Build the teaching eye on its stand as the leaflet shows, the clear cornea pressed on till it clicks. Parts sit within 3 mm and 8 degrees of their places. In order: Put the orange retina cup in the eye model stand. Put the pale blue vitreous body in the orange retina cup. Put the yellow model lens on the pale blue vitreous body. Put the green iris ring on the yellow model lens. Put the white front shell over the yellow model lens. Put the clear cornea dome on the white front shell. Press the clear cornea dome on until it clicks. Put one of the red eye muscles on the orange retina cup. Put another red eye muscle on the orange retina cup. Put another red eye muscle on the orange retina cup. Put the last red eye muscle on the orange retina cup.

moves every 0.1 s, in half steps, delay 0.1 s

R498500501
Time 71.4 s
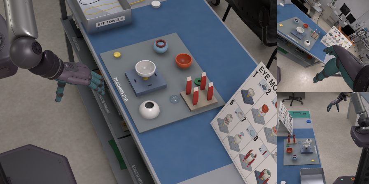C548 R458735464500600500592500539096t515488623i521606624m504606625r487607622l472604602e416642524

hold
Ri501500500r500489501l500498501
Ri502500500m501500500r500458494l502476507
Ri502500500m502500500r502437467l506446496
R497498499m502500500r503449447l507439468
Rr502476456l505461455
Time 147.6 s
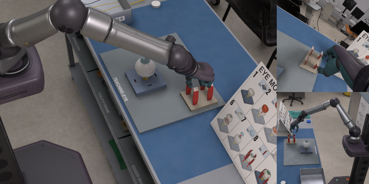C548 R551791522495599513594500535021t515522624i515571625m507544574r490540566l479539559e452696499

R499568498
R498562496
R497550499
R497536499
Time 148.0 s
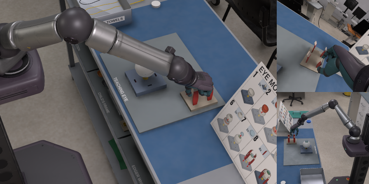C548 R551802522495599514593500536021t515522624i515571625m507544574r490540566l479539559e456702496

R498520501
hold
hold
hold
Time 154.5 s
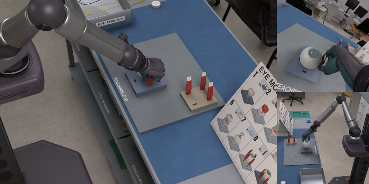C548 R511803543493598519594500534008t515530624i515561625m507545562r490543556l478542550e439686493

R496512502
R496512502497500497500
hold
R498500501
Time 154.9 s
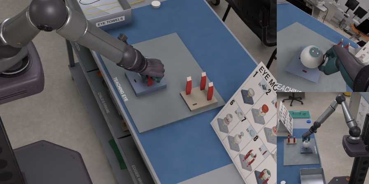C548 R511805543494598518594500534008t515530624i515561625m507545562r490543556l478542550e440687493

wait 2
Rt500507498i501493498
Rt500501500i500499500
Rt500498500i500502500
Rt500496500i500504500
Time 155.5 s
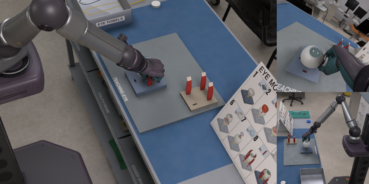C548 R511805543494598517594499534009t515529624i515561626m507545562r490543556l478542550e440687493

Rt500492500i500510500m500500502r500499502l500499501
Rt500492500m500497504r500496503l501498505
Rt500497500i500506500m499500507r500499505l500499504
Ri500501500m499500506r500499504l501498504
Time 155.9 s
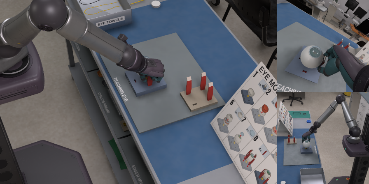C548 R511805543494598517594499534020t515522624i515570626m507545564r490542557l478541552e440687493

Rm500500506r500500506l501499504
Rl501499504
R497486499m500499504r500500504
R498466496m500500502
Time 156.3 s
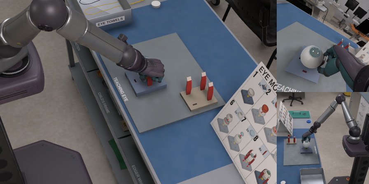C548 R511805543494598517594499534020t515522624i515572626m507544572r490540564l479539558e440687493

R499436494l500500501
R502408490m500500501
R522398486
R556408479498500501500
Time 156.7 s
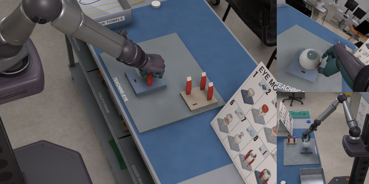C548 R511796542494598517594499534020t515522624i515571626m507543574r490540566l479539559e434681496

R589432473
R611454470497500499500
R621472468497500499500
R623482467
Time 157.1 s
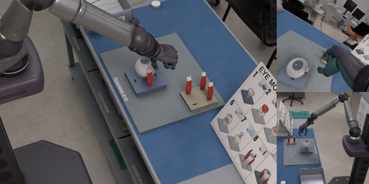C548 R524783538494598516594500534020t515522624i515571626m506543574r490540566l479539559e434678502

R624490469497498499500
R624498469497498497500
R622506470
R618516469497500497500
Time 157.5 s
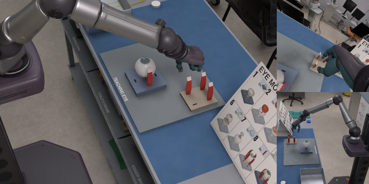C548 R546781533494599515594500535020t515522624i515571626m506543574r490540566l479539559e447687504

R596526475
R565538484
R533536492
R512524497
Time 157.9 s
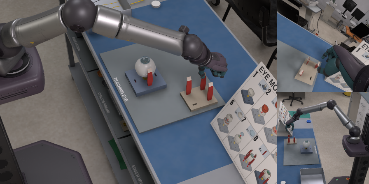C548 R563785528495599514593500535020t515522624i515571626m506543574r490540566l479539559e459701506

R502508499
hold
hold
hold
hold
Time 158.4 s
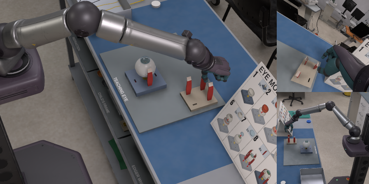C548 R565789528495599513594500535020t515522624i515571626m506543574r490540566l479539559e461703505

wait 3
R498516501
R500536500498498501500
R499556498
R499566498
R499566498
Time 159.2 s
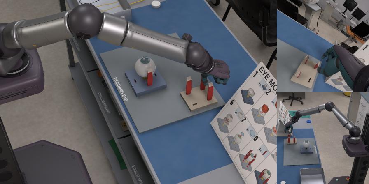C548 R565794528495599513593500536020t515522624i515571626m506543574r490540566l479539559e462706505

R497562499
R497550499
R497536499
R497520499
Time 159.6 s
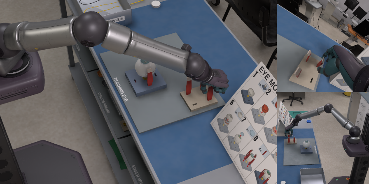C548 R565804527495599513593501536020t515522624i515571626m506543574r490540566l479539559e465712504

hold
hold
hold
Rt500505500i500493499
hold
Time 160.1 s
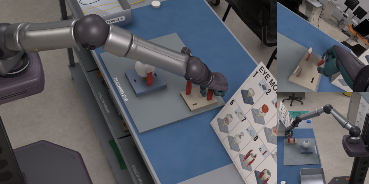C548 R565807527495599513593500536020t515522624i515571626m506543574r490540566l479539559e466714503

Ri500494500
Rt500504500i500496500
Rt500504500i500496500
Rt500504500i500495500
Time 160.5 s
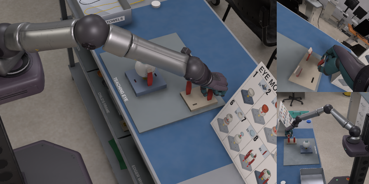C548 R565807527495599513593500536011t515527624i515564626m507543574r490540566l479539559e466714503

Rt500499500i500499500
Rt500505498i500495498m500500499
Rt501511497i502490496m500500497r500500497l501500498
Rt501515496i502487496
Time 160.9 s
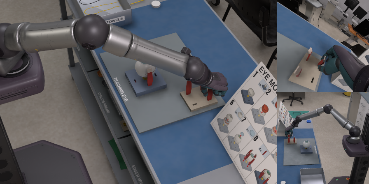C548 R565807527495599513593500536009t515529624i515562625m506543574r490540566l479539559e466714503

R498496501m500500497r500500497l501500497
R498484501m500500497r500500497l501500497
R498468501i502487496m500500497
R495444502500504500500m500500497r500500497l500500498
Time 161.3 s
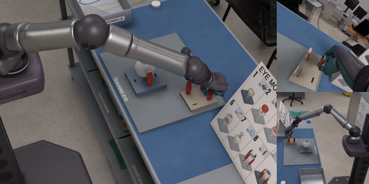C548 R565807527495599513593500536007t515531624i515561625m507543570r490540562l479539556e465713504

R488422503500512500500m500500497r500500497l500500498
R468404508500524500500
R446394511500536500500m500500497r500501497l500501498
R418396517500546500500
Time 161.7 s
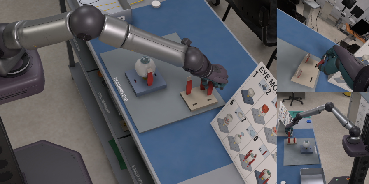C548 R564796528495599513595500530007t515530624i515561625m507544567r490540559l479539554e462704506

R400406521502556499500m500500497
R384422525503562501500m500501498r499501499l500501499
R376436527503568501500
R378452526502568499500
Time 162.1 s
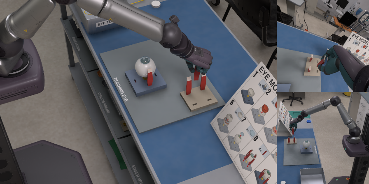C548 R549780531500599515600500501007t515530624i515561625m507544564r490541557l479540552e446682519

R382462524502564499500m500501499r500502499l500501499e396440636
R387474522500562500500e402460620
R390484523500560500500e408474607
R391492525500560500500e411484599
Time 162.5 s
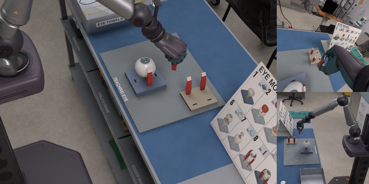C548 R529773536506599515593500463008t515530624i515561625m507545563r490543556l478541551e428669542

R386504529500560500500e413490589
R380516531500562500500e416498581
R381536533500564500500e429510586
R386558533499562498500
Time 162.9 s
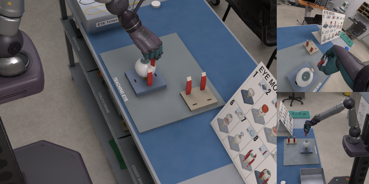C548 R510773540511598513574501433008t515530624i515561625m507545562r490543556l478542551e413667557

R411582531497558499500
R438600528497550499500
R470598520500538500500
R490586511500524500500
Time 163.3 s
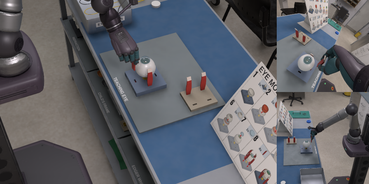C548 R494785546516598509547500412008t515530624i515561625m507545562r490543556l478542551e408673575

R502556504500512500500
R502528499500506500500
hold
R499500498
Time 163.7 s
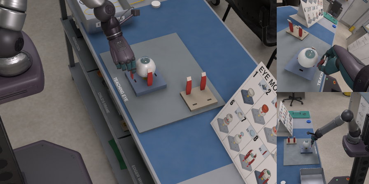C548 R493797548517598507537500407008t515530624i515561625m507545562r490543556l478542551e413682585

hold
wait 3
R500498496
R499498494
hold
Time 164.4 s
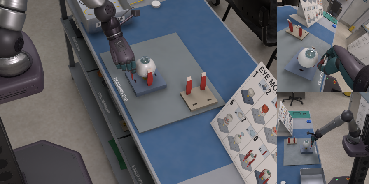C548 R493797548517598507537500407008t515530624i515561625m507545562r490543556l478542551e413682585

R500500496
hold
hold
hold
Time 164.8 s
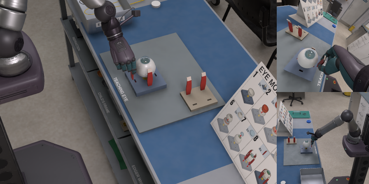C548 R493797547517598507537500407008t515530624i515561625m507545562r490543556l478542551e414682585

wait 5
R504504500502502499500
R510510502502504499500
R512516503502504499500
R510516502502504499500
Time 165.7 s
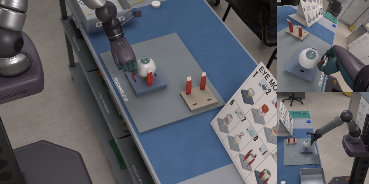C548 R495798548517598507536500407008t515530624i515561625m507545562r490543556l478542551e415683586

R506514499
R504510498
hold
R499504498
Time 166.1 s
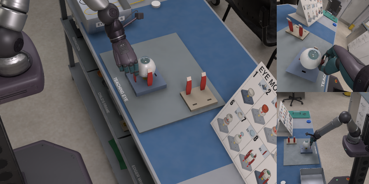C548 R496800548518598507534501406008t515530624i515561625m507545562r490543556l478542551e417685587

hold
hold
hold
R499498498
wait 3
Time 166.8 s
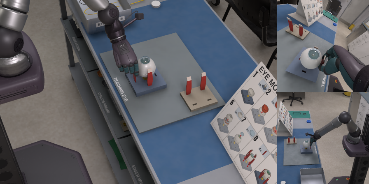C548 R496801548518598507534501406008t515530624i515561625m507545562r490543556l478542551e417685587

hold
R499500498
R499502498
R499504498
R499506498
R499506498
R499508498
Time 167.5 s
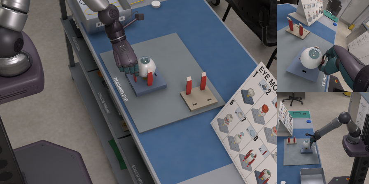C548 R496802549518598507534501406008t515530624i515561625m507545562r490543556l478542551e418686588

hold
hold
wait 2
R501506497499500503500t502513496
R502512499497500503500
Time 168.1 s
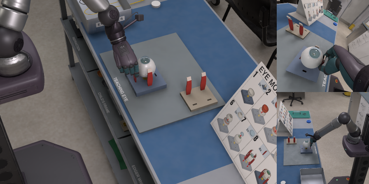C548 R496803549518598507534501406008t515530624i515561625m507545562r490543556l478542551e418687588

R502512499
R502506499499500503500
hold
R498500496
